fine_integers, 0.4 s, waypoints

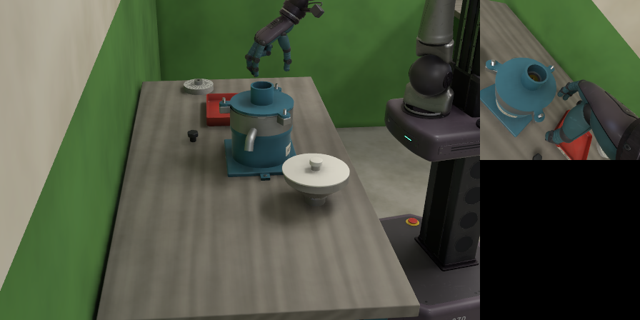R 524 -34 217, 0 0 -100, 100 10 0, 77, tips 15 1 125, 24 92 126, 6 93 125, -10 41 65, -22 39 60. Base. Camera 996 1455 784, -22 -85 -48, -97 25 0
52418,-3406,21660,21068,23282,-77,7670,1463,63,12452,2356,9213,12550,643,9252,12549,-978,4070,6549,-2154,3888,5952,0,0,0

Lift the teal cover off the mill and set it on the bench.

56632,4794,24660,21095,23287,-26,7676,1470,58,12455,2395,9321,12521,648,9271,12550,-980,4074,6554,-2140,3866,5964,21,13,7
